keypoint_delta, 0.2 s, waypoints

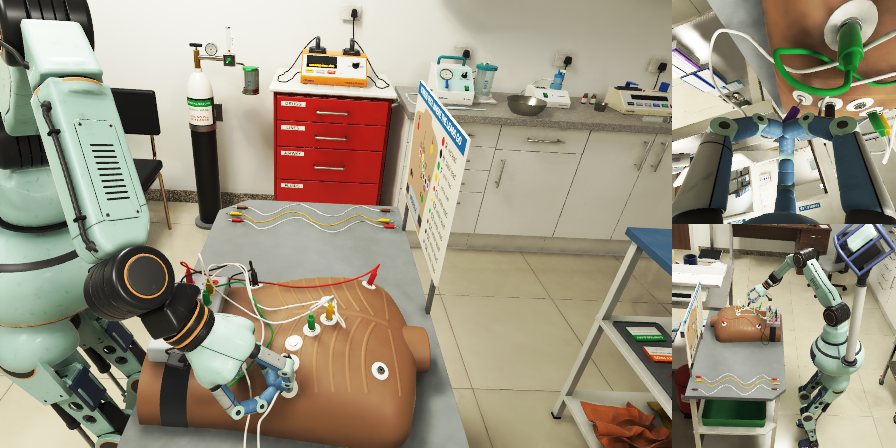R -45 512 416, 66 75 7, 51 -52 69, 0, tips 0 -9 132, 7 2 130, -5 6 134. Base. Camera 631, 3 50 86, 100 -6 0

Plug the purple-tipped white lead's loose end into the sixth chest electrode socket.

R503501501502498502497502496t500507495i494498496m509491492 B500500500
